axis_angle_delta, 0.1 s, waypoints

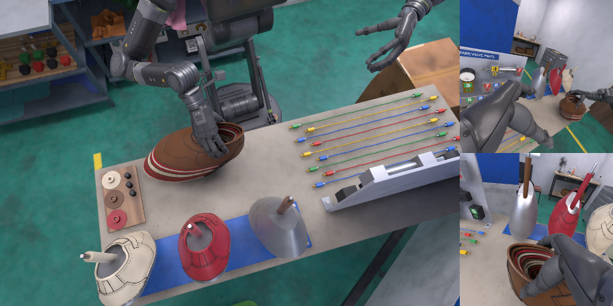R 430 -223 197, 12 40 -91, 97 -25 2, 95, tips 15 -8 124, 21 99 126, 4 105 125, -12 112 119, -27 105 102. L 391 217 378, -19 -83 -53, -96 26 -7, 96, tips 16 12 123, 21 -102 125, 3 -106 126, -13 -107 122, -27 -102 104. Base. Camera 808 -312 993, -37 10 -92, 33 94 -2

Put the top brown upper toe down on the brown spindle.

right position: -0.1 0.0 0.3; rotation: 0.55 0.48 -0.68 0.4; gripper: 7.9; thumb: 0.0 1.9 0.4; index: 0.0 -1.2 0.1; middle: 0.0 -0.8 0.0; ring: 0.0 -0.2 0.1; little: -0.1 -0.1 0.0
left position: -0.1 0.0 0.0; thumb: 0.0 -0.1 0.0; index: 0.0 -0.3 -0.1; middle: 0.0 0.0 0.0; ring: 0.0 0.2 0.0; little: -0.1 -0.2 -0.1
